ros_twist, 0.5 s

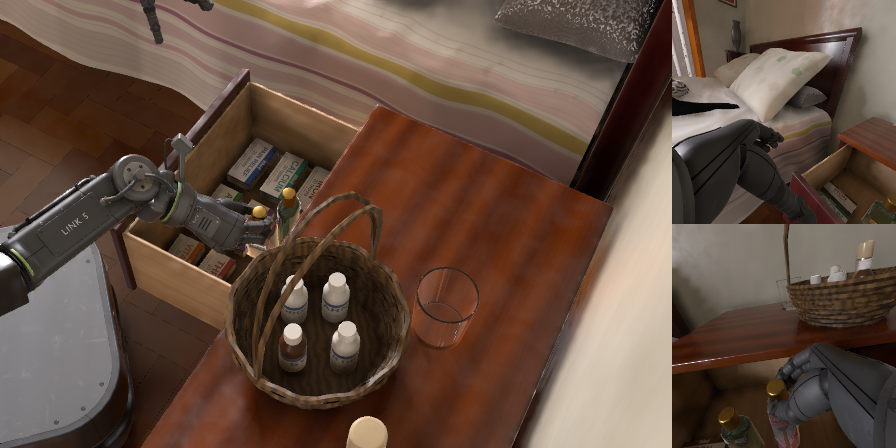R 479 -115 164, 69 32 -65, 41 -91 0, 17, tips 12 22 105, 20 51 105, 6 52 106, -8 36 47, -18 35 43. L 440 204 272, 41 -64 -65, -88 -47 -10, 81, tips 13 10 103, 18 -89 104, 3 -89 105, -11 -90 102, -24 -88 86. Camera 332 -808 1214, 20 52 -83, 96 -29 5

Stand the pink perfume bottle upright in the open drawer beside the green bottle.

right_twist: {linear: {x: 0.006, y: -0.004, z: -0.031}, angular: {x: 0.00, y: 0.01, z: -0.01}}
right_gripper: {position: 0.002}
right_thumb: {thumb_x: 0.003, thumb_y: 0.001, thumb_z: -0.002}
right_index: {index_x: 0.000, index_y: 0.000, index_z: 0.000}
right_middle: {middle_x: 0.000, middle_y: 0.000, middle_z: 0.000}
right_ring: {ring_x: 0.000, ring_y: 0.000, ring_z: 0.000}
right_little: {little_x: 0.000, little_y: 0.000, little_z: 0.000}
left_twist: {linear: {x: 0.000, y: 0.000, z: 0.000}, angular: {x: 0.00, y: 0.00, z: 0.00}}
left_gripper: {position: 0.081}
left_thumb: {thumb_x: 0.000, thumb_y: 0.000, thumb_z: 0.000}
left_index: {index_x: 0.000, index_y: 0.000, index_z: 0.000}
left_middle: {middle_x: 0.000, middle_y: 0.000, middle_z: 0.000}
left_ring: {ring_x: 0.000, ring_y: 0.000, ring_z: 0.000}
left_little: {little_x: 0.000, little_y: 0.000, little_z: 0.000}
